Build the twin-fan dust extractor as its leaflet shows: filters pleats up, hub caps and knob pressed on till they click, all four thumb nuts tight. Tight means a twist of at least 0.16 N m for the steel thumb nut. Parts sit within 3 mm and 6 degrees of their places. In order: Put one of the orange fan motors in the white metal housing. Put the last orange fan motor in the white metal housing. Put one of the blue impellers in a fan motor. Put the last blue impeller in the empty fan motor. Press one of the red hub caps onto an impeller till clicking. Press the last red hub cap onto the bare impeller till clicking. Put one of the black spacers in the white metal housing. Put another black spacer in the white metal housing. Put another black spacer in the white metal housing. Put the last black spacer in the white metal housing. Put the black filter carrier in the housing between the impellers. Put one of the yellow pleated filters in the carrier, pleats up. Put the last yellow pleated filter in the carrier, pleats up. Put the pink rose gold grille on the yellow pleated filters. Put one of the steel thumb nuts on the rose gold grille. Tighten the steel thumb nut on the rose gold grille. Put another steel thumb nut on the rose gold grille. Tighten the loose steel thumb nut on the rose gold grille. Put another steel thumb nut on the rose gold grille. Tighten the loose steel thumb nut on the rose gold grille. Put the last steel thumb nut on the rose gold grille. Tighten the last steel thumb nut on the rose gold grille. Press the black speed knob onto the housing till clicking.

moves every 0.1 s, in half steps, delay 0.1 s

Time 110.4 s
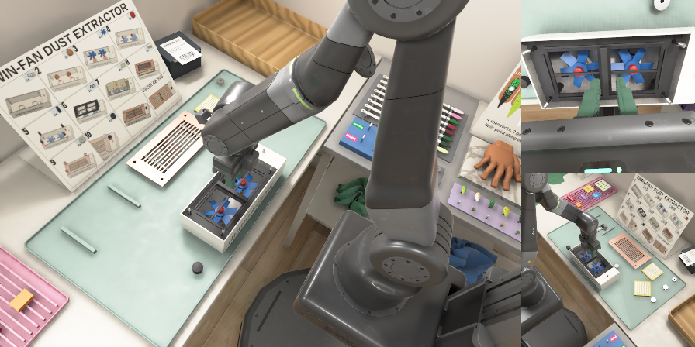C555 R509670365500600501547500588020e541533331

R515488577500478500540
R516498593500478500540
R516504599500478500540
R518506600500478500500
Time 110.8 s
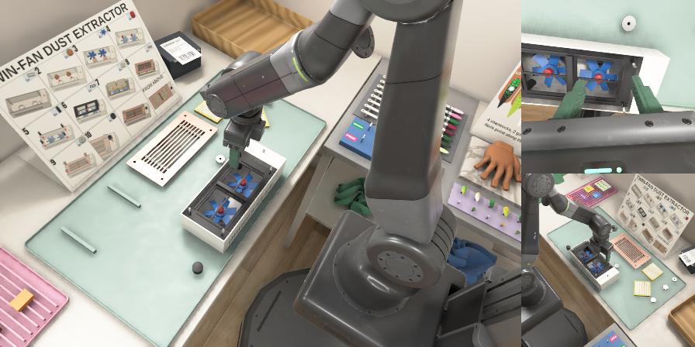C555 R512668382500600500532500595061e544533339

R518506598502478501500
R518504598503478499500
R518504600503478499500
R518506598502478501500
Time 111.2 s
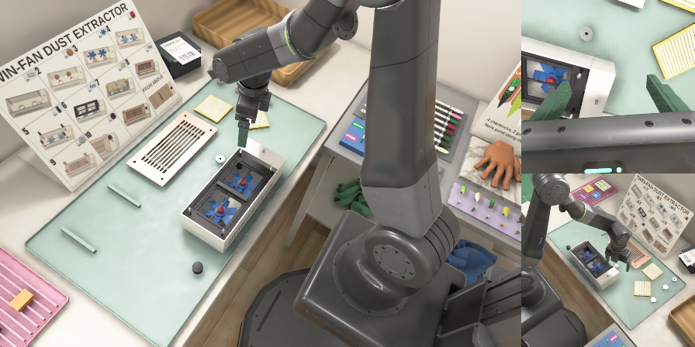C555 R515669404500600500516500599100e543538351

R516504591500476500500
R514506581500476500500
R511520570502478501500
R513534560503478499500
